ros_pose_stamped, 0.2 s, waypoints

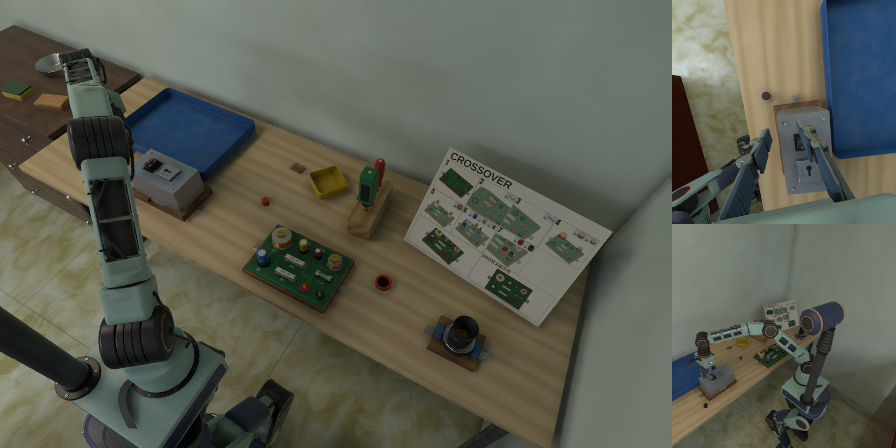R 432 481 178, 0 6 -100, 99 11 1, 46. Base. Camera -67 -461 1010, 54 27 -80, 46 -89 1
pose: {position: {x: 0.4316, y: 0.4808, z: 0.1782}, orientation: {x: -0.666, y: -0.745, z: -0.023, w: 0.020}}
gripper: {position: 0.0457}
base: {forward: 0.0000, left: 0.0000, turn_left: 0.000}

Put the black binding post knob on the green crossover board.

pose: {position: {x: 0.4016, y: 0.5424, z: 0.1110}, orientation: {x: -0.551, y: -0.835, z: -0.007, w: 0.001}}
base: {forward: 0.0001, left: 0.0003, turn_left: 0.000}
